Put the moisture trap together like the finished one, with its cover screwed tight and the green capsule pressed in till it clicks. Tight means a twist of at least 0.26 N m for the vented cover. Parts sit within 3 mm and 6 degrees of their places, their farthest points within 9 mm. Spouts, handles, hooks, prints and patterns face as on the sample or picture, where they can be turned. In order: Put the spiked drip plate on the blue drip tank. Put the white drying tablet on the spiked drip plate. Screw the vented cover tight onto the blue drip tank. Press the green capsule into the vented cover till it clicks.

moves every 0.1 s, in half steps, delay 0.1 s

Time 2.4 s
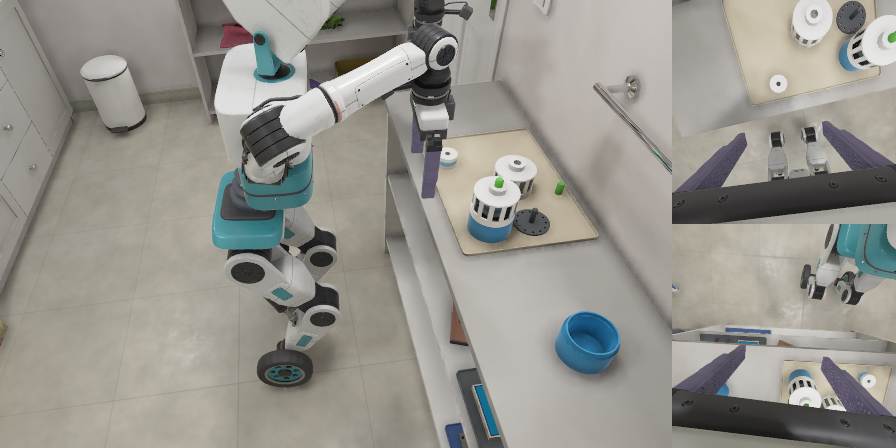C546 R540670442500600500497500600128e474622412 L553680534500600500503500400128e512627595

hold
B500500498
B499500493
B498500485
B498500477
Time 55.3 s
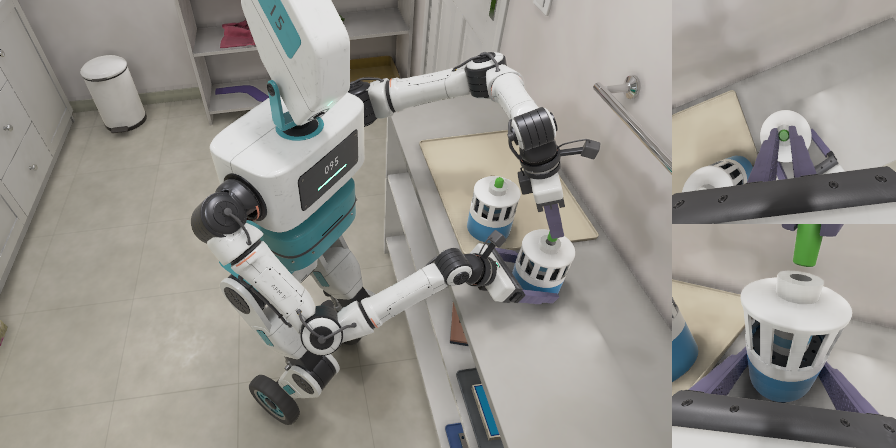C546 R611740425584550523527500404107e486728388 L609699424537593494486500401018e583652501

L500524500
L500522500
L501518498
L500510500
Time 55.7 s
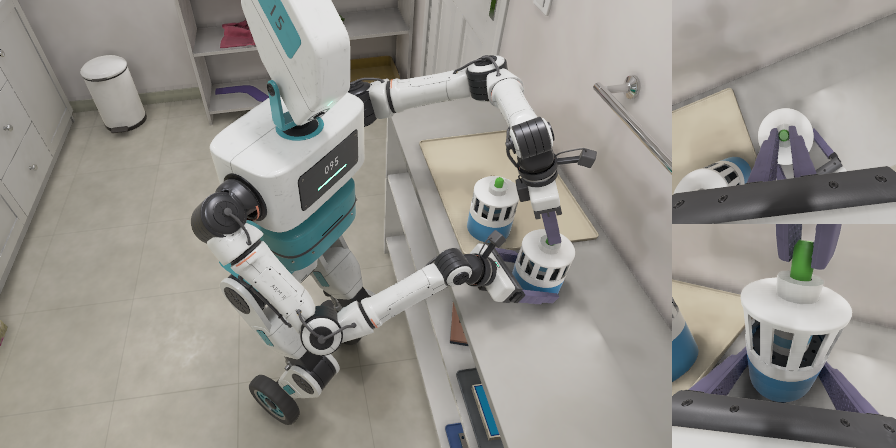C546 R611740425584550523527500404107e486728388 L609704424537593495486500401018e584655502

L500504500
hold
L502504501501500503500
hold
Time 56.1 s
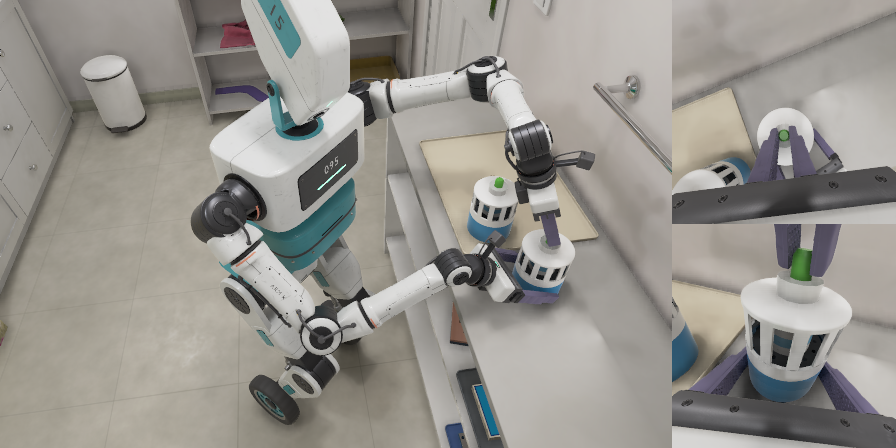C546 R611740425584549523527500404107e486728388 L609705424537593494486500401018e584655502

hold
L500516500
L500526500
L502534501
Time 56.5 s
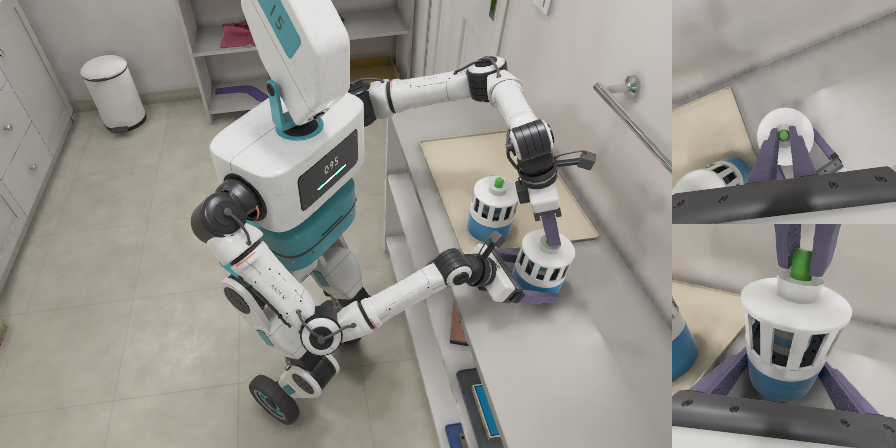C546 R611740425584549523527500404107e486728388 L609705424537593494486500401018e584655502

L502544501
L502546501
hold
hold
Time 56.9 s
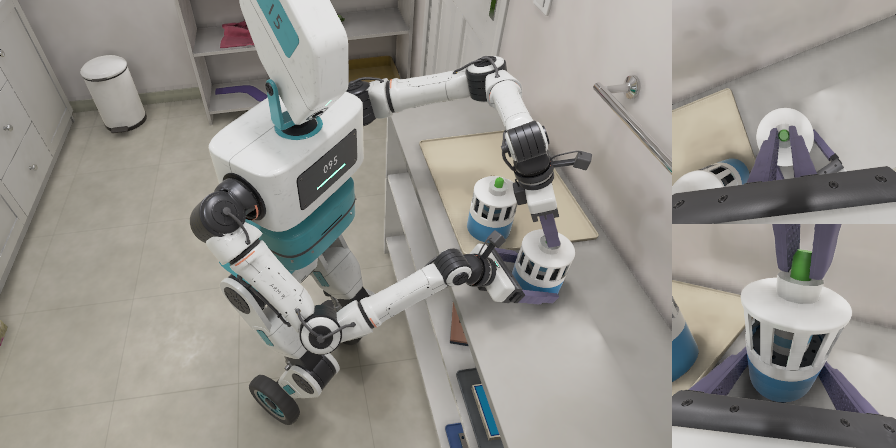C546 R611740425584549523527500404107e486728389 L609705424539592493486499401018e584656503

L502542501
L502540501
L502532501
L502520501
L502508501
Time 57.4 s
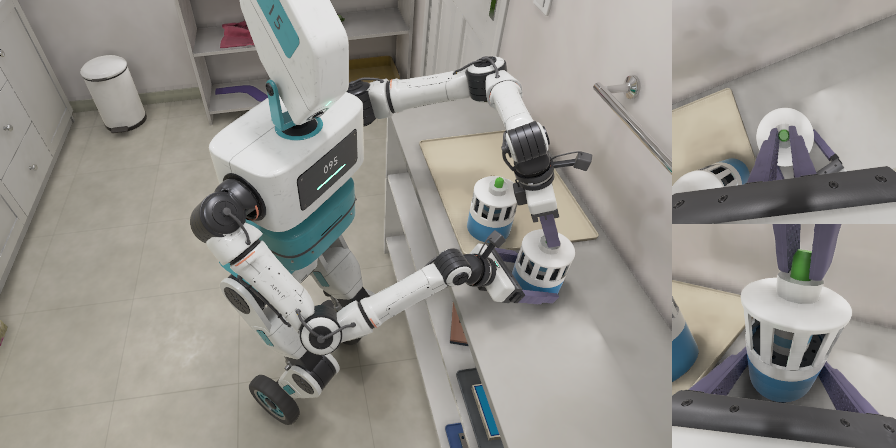C546 R611740425584549523527500404107e486728389 L609705424539592494486499401018e584656502

L502500501
L502496501
hold
hold
